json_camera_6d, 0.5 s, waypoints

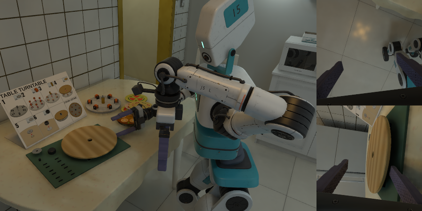R -231 116 1350, -85 34 -40, 9 84 53, 100. L 16 139 763, -5 88 47, 7 -46 88, 128. Base. Camera 820, 5 -88 -47
{"right": {"position": [-0.231, 0.116, 1.350], "rotation": [-0.522, -0.419, 0.743, 0.085, 0.841, 0.534], "gripper": 0.100}, "left": {"position": [0.016, 0.139, 0.763], "rotation": [-0.996, -0.075, 0.044, 0.074, -0.464, 0.883], "gripper": 0.128}, "base": [0.000, 0.000, 0.000]}

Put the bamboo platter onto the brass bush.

{"right": {"position": [-0.265, 0.125, 1.331], "rotation": [-0.521, -0.417, 0.745, 0.089, 0.841, 0.533], "gripper": 0.100}, "left": {"position": [0.016, 0.139, 0.763], "rotation": [-0.996, -0.074, 0.044, 0.074, -0.464, 0.883], "gripper": 0.128}, "base": [0.000, 0.000, 0.000]}
